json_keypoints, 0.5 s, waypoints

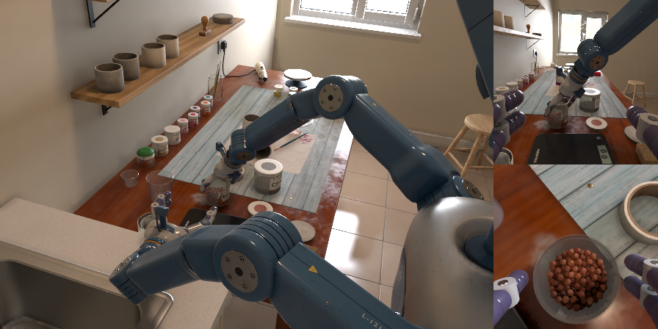R 688 -497 66, 43 -30 -85, -57 -82 1, 92, tips 0 -55 146, 12 54 147, -12 54 147. L 631 -168 230, 0 -100 0, -100 0 0, 98, tips 0 58 146, 12 -57 146, -12 -57 147. Camera 293 522 832, 24 -81 -53, -95 -32 5
{"right": {"points": [636.5, -460.8, 168.4, 719.3, -450.6, 65.6, 656.0, -542.9, 66.4], "thumb": [0.0, -54.8, 145.9], "index": [11.5, 54.2, 147.1], "middle": [-11.5, 54.2, 147.1]}, "left": {"points": [630.9, -47.8, 229.8, 572.1, -167.8, 229.6, 689.7, -167.8, 229.9], "thumb": [0.0, 57.9, 145.6], "index": [11.5, -57.0, 146.4], "middle": [-11.5, -56.6, 146.9]}}

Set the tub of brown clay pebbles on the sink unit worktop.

{"right": {"points": [637.0, -461.5, 160.3, 720.6, -451.1, 57.9, 656.5, -544.3, 58.5], "thumb": [0.0, -51.0, 145.2], "index": [11.5, 50.6, 146.6], "middle": [-11.5, 50.7, 146.7]}, "left": {"points": [630.9, -47.8, 229.8, 572.0, -167.8, 229.6, 689.7, -167.8, 230.0], "thumb": [0.0, 58.3, 145.9], "index": [11.5, -57.0, 147.1], "middle": [-11.5, -56.5, 146.8]}}
